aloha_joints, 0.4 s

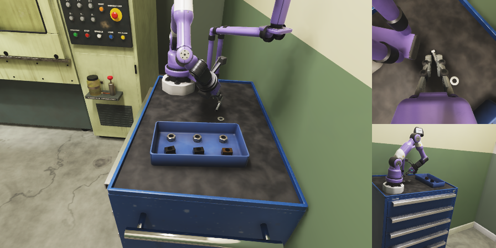R joints -57 34 116 -52 55 79, -17 224 1011, -66 -19 -72, -26 97 -1, 10. Camera 513 714 1386, -51 -64 -58, -80 60 4
[-0.997, 0.586, 2.018, -0.907, 0.952, 1.387, 0.12]

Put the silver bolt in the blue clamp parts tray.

[-0.992, 0.595, 2.011, -0.919, 0.957, 1.390, 0.39]
